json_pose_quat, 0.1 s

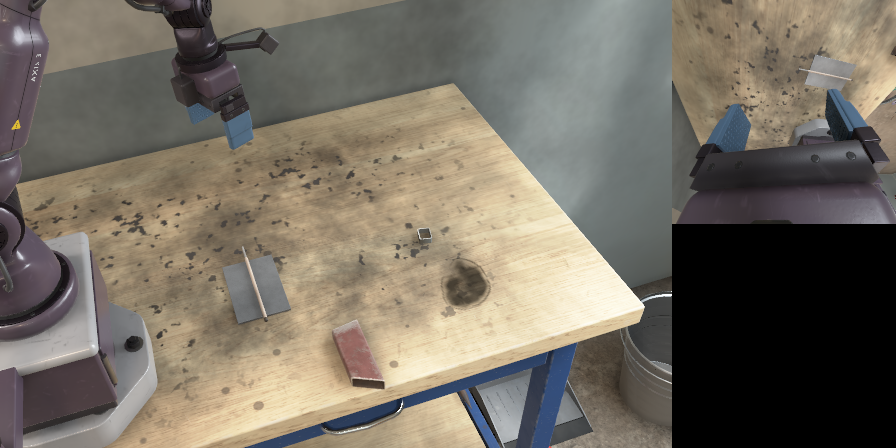R 289 223 210, 6 -4 -100, 40 -92 6, 94. Camera 217 -669 805, 19 71 -68, 95 -31 -6
{"arm": {"position": [0.289, 0.223, 0.210], "rotation": [0.028, 0.978, 0.203, 0.025], "gripper": 0.094}}

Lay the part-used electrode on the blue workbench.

{"arm": {"position": [0.287, 0.215, 0.198], "rotation": [0.055, 0.992, 0.113, 0.011]}}
